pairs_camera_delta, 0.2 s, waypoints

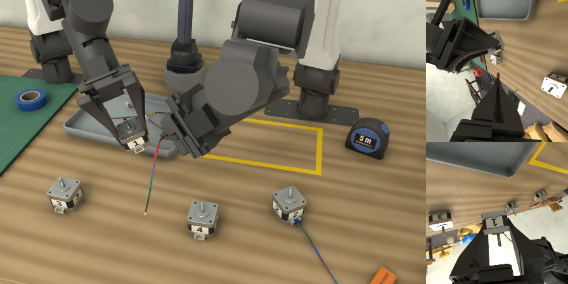R -133 -13 664, 40 92 -1, 91 -40 8, 42. L -66 -13 582, -79 43 44, 54 83 16, 1. Camera 509, 0 -77 -64

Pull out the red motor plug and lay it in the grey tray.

R: position x=+25 y=+50 z=+9 rotation rx=-5.5 ry=-6.4 rz=+3.1 grip=-10 | L: position x=+86 y=-33 z=+20 rotation rx=-16.6 ry=+16.0 rz=+13.7 grip=-1
